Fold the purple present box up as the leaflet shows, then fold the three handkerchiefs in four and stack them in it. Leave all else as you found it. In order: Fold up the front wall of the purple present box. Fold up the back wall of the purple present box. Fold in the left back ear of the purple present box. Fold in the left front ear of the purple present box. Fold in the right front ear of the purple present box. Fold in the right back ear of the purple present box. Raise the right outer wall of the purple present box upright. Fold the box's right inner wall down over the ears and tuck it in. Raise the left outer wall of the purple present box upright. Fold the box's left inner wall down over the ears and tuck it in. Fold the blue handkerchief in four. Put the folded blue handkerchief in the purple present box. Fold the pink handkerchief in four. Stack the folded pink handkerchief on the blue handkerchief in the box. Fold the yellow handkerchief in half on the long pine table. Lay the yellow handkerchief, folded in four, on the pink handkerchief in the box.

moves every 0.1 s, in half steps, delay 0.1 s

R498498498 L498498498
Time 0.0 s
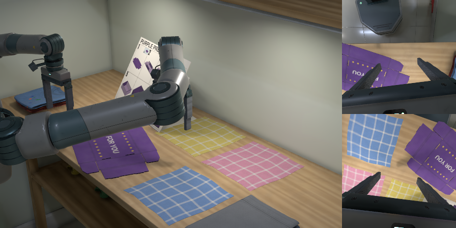C524 R496704681500600500430500571128e490649597 L388715737500600500430500571128e317660781

R496500500500504500500 L502500498498498500500
R492502503500510500500 L506502498498494500496
R490506507500516500500 L510504497496492500500
R489508509500518500500 L512506495494490500497
R487510509500520500500 L514506495494490502500
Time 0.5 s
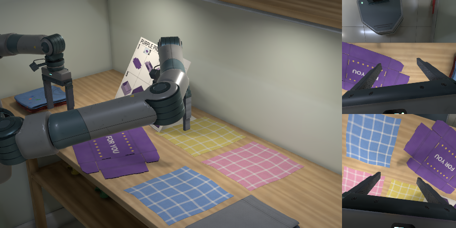C524 R495704682500600500432500574128e490649598 L389715737500600499428501569124e317661781

R487510509500522500500 L514506495492488503500
R485510509500524500500 L516506495492488503500
R485512509500526500500 L518506495492488501494
R483512511498528500500 L520506495492486501500
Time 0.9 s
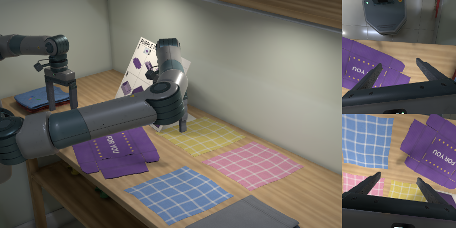C524 R494706683500600500442500581128e490650599 L391717737498600495424502565121e319662781

R481514511498530500500 L520508495492484501496
R481514513498532500500 L522508495492484503500
R479516513500534500500 L524510494490482503496
R479516513500536500500 L526510492490482503500
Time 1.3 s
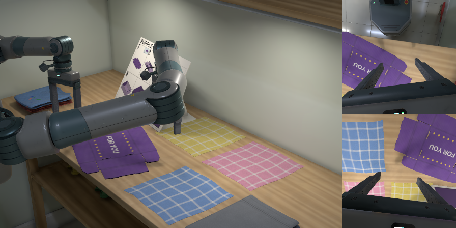C524 R491709685500600499455501589128e490650601 L395718736498600490419504558111e321664780

R477518516500538500500 L528510492488480503495
R475520518500540500500 L529510490488480503500
R475520518500542500497 L532512492486478503495
R473522518500544500500e498504524 L534512492486476503500
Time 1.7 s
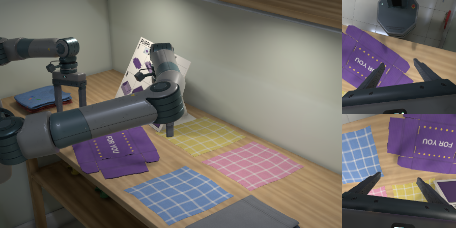C524 R488712688499600499475501597128e490651604 L399720735498599484413506549102e324666780

R473522518498546500500e496500526 L534514492486476503495
R471524520498548500500 L536512492486476503500
R471524520498550500500 L536514492486476503494
R469524522500550500500 L538514491486474503500
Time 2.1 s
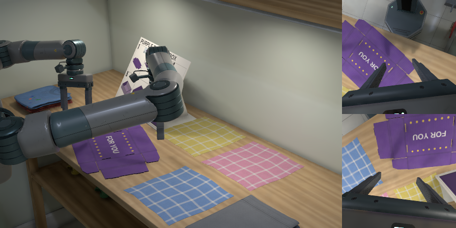C524 R484716691499600498499502600125e489651607 L405722734498597476407507537092e327669779

R471524522500550500500 L538514491484474503495
R469524522500550500500 L537514489484474503500
R471524522500550500500 L539514489484474503495
R471524522500550500500 L540514491486474503500
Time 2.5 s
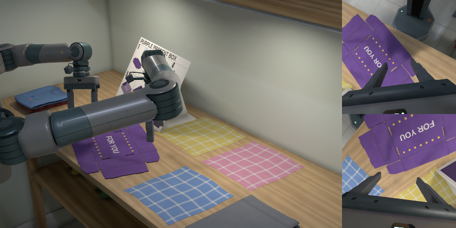C524 R480720695499600498527503596125e489652611 L411725733500595468403508523081e330672778

R471524520500550500497 L538512491486474503495
R471524520500548502500 L538512491486474501500
R471522520500548502500e494504528 L536512492486476501496
R473522518498546500500 L534512492486476503500
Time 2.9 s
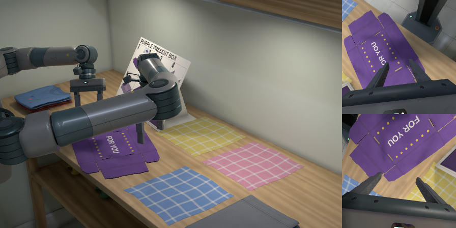C524 R475724698498600498552503585122e488654615 L417727731503592461401507508071e333675778

R475520518498544500500 L534510494488478503496
R475520518500540500500 L532510494488478503500
R477518516500538500500 L532510494488480503497
R479518513500536500500 L530508492488480503500
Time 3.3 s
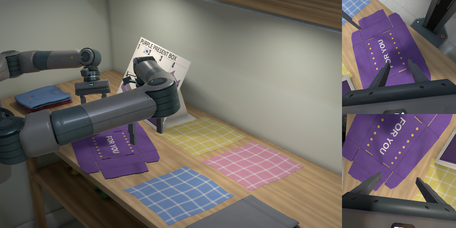C524 R471728701497600498571504570122e487654619 L423729730507589455400506496063e335678777

R479516513500534500500 L528508492490482501497e512510495
R481516513500532500500 L524506494490482501500
R483514513500530500500 L522506495492484501497
R485512511500528500500 L520506495492486501500
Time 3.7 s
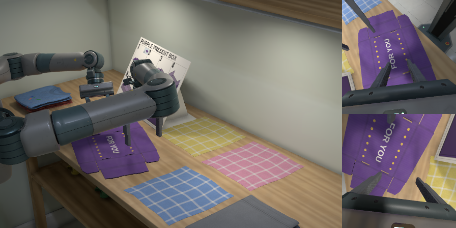C524 R468731704497600498584504555122e487655621 L428731729511586450401504485057e336680776

R485510511500526500500 L520506495492488503500
R485510509500524500500 L518506497492488503500
R485510509500522500497 L518504497494488502496
R487510509500522500500 L516504495494488500500
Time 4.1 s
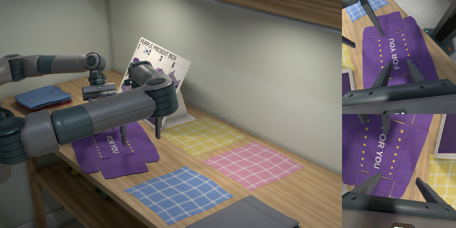C524 R466732705496600498590504543122e486656624 L431732729513584448402502478054e338682775

R489510509500520500500 L516504495494490500500
R490506505500516500500 L512504497496492500500
R494504502
hold
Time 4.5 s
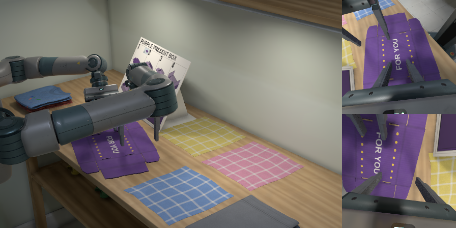C524 R464734707496600499595504531119e486656625 L434733728516582445404500472050e338683775

L500498498
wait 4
R498496498 L498496496
hold
hold
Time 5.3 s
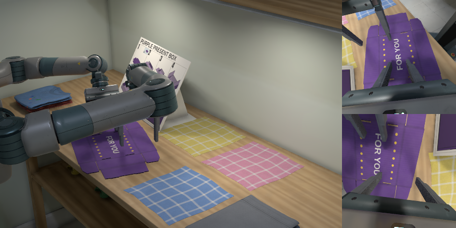C524 R464735707496600499595504530119e486657626 L434733728516582445404500471050e338683775

hold
R498498498
R498500498 L498500498
R498504496 L498504498
R498508496 L498508498
R498512496 L500514498
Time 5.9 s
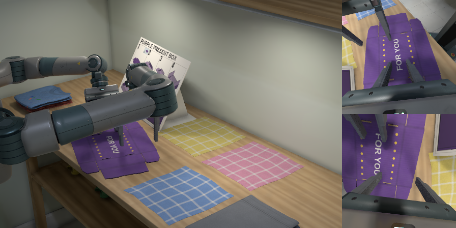C524 R464735707496600499595504530119e486657626 L434733728516582445404500471050e338683775

R498514496 L500516496
R498514496 L500518496
R498514496 L500518496
R500514496 L500516496
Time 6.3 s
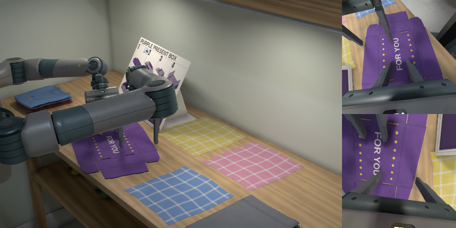C524 R464737707496600499595504530119e486658625 L434736728516582445404500471050e338685775

R500512496 L500514496
R500508498 L500510498
R498504498
hold
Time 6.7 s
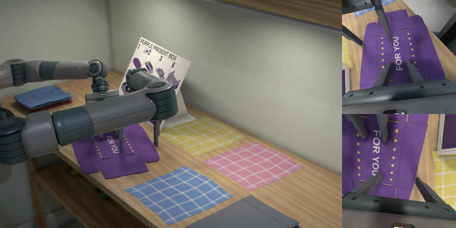C524 R464739706496600499595504530119e486659625 L434738728516582445404500471050e339686774

hold
hold
hold
R500498498500500500497
hold
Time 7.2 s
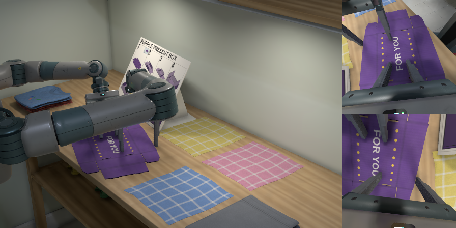C524 R464740706496600499595504530119e486659625 L434738728516582445404500471050e339686774

R500498498500500500497
hold
R498498500500500500497
hold
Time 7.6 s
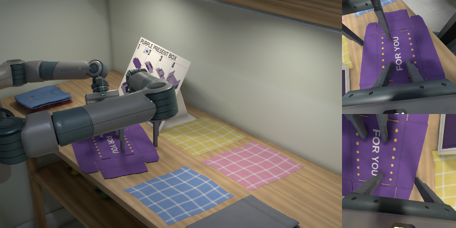C524 R464740706496600499595504529110e486659625 L434738728516582445404500471050e339686774

R496498500500500500497
hold
R496498498500500500497
hold
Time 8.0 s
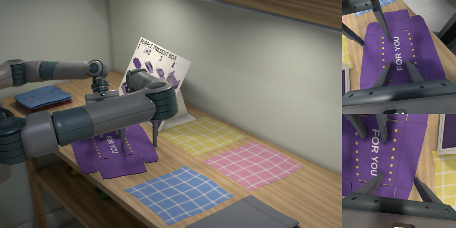C524 R464740706496600499596504529105e486659625 L434738728516582445404500471050e339686774

R498498498500500502497
hold
hold
hold
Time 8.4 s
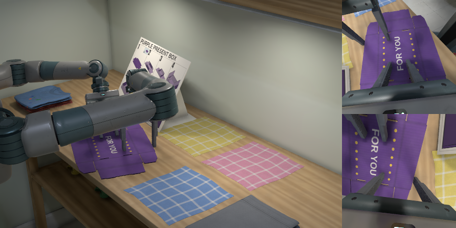C524 R464740706496600499596504529102e486659625 L434738728516582445404500471050e339686774

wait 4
L498504498
L498506498
L498508498
hold
hold
R498500500500500500497
R498500500500500500496
hold
R496498498500498500497 L500510498
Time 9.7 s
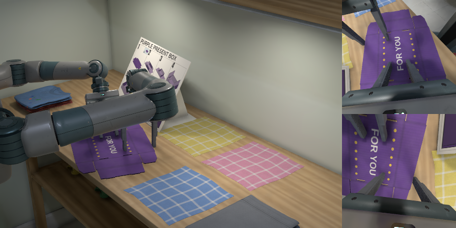C524 R464740706496600499596504529099e486659625 L434738728517582445404500471050e339686774

hold
L500510498500498500500
hold
hold
hold
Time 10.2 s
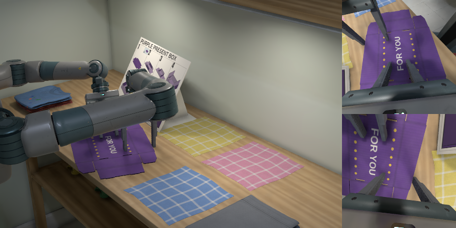C524 R464740706497600499596504529097e486659625 L434738728517582445404500471050e339686774

hold
R496496500
R496492500
R496490500
R494488500
R494486500
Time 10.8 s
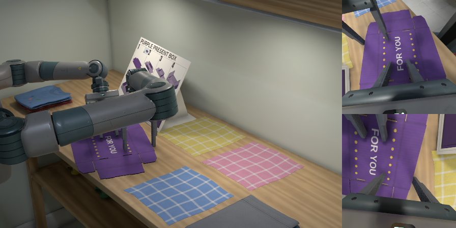C524 R464739706496600499596504529097e486659625 L434738728517582445404500471050e339686774

R494482498
R496480498
R498480498
R496480498
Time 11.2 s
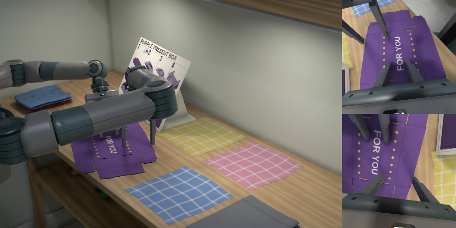C524 R463737706496600499595504530096e486658625 L434738728517582445404500471050e339686774

R494480498
R494480496e496484504
R494480496
R494482496
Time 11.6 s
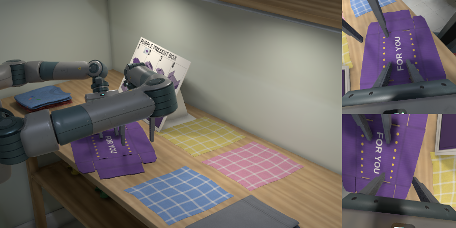C524 R463734706496600499595504530096e486656625 L434738728517582445404500471050e339686774

R492482497
R492484497
R494488498
hold
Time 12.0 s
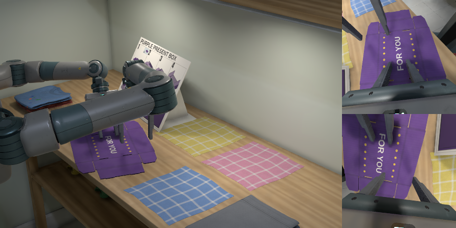C524 R462731706496600499595504530096e485654625 L434738728517582445404500471050e339687774

hold
hold
R498502504500502500506
R499504508500502500515
R499508514
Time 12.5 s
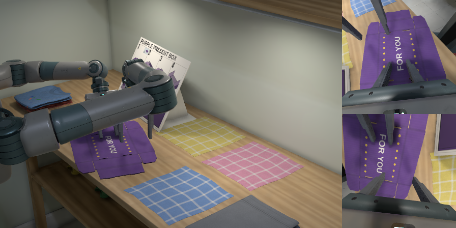C524 R461731706496600499596504529109e485654625 L434738728517582445404500471050e339687774

R499512518500502500508
R497516520500504500500
R497520520
R497522518500504500500
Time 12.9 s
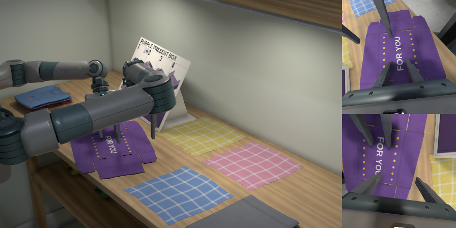C524 R461733709496600499596504528119e485655627 L434738728517582445404500471050e339687774

R497524514500504500500
R495524510
R495524508
R496522506
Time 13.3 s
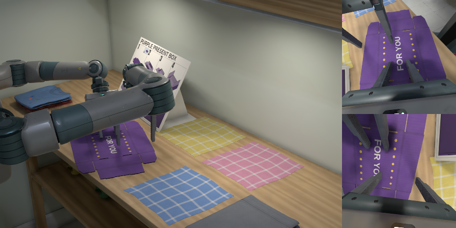C524 R461737711496600498596505526119e484657630 L434738728517582445404500471050e339687774

R498518502
hold
hold
hold
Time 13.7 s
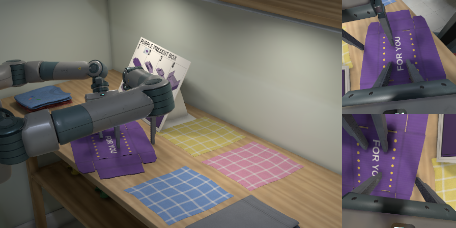C524 R460740712496600499597504526119e484659631 L434738728517582445404500471050e339687774

R500500500
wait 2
R500500498500500500497
R500498498500500500496
hold
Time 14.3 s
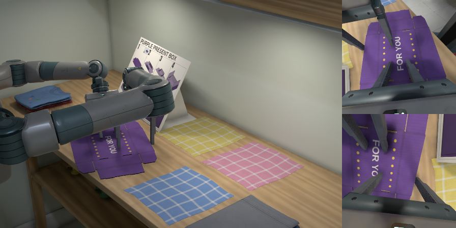C524 R460740712496600499597504526115e484659631 L434738728517582445404500471050e339687774

R500498498500500500497
hold
R498500498500500500497
hold
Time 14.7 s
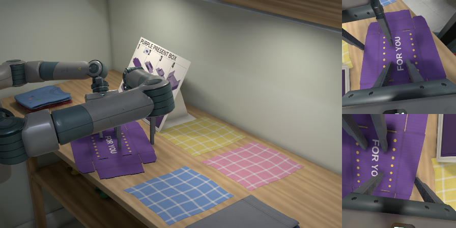C524 R461740712496600499597504526110e484659631 L434738728517582445404500471050e339687774

hold
hold
R496498500
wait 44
R496500498
hold
R496502498
hold
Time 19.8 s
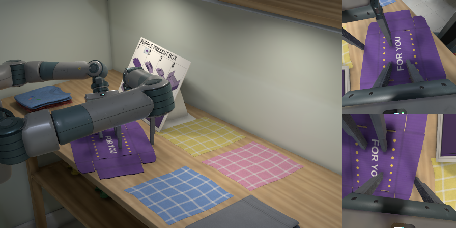C524 R461740712496600499597504525110e484659631 L434738728517582445404500471050e338686774

hold
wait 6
R496496498
R496492498
R496486498
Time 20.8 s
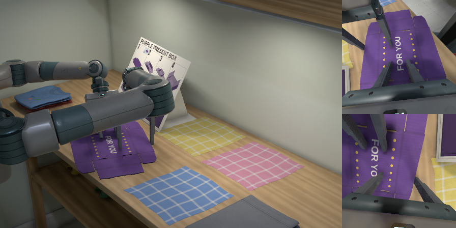C524 R461740712497600499597504525110e484659631 L434738728517582445404500471050e339686774

R496480498
R494478498
R494478498
hold
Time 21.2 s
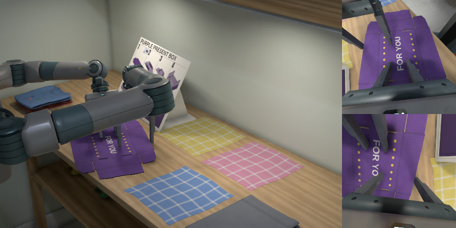C524 R461738712496600498597504526110e484658631 L434738728517582445404500471050e338686774

hold
hold
R498498500500500500497
R500498500500500500496
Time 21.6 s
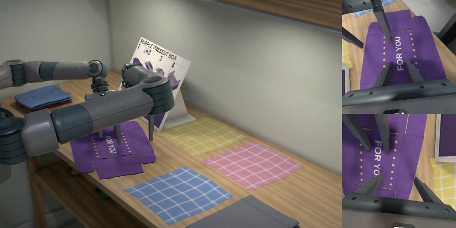C524 R460736712496600499597504526109e484657631 L434738728517582445404500471050e339687774

hold
R500498500500500500497
hold
R500500500500500500497
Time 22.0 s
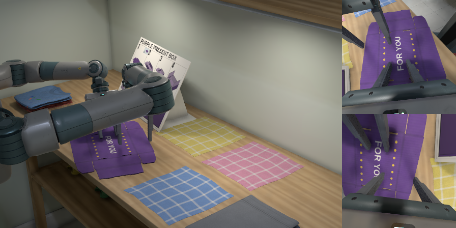C524 R460736712496600498597504526102e484657631 L434738728517582445404500471050e339687774

R500500498
R500500498500500500497
hold
hold
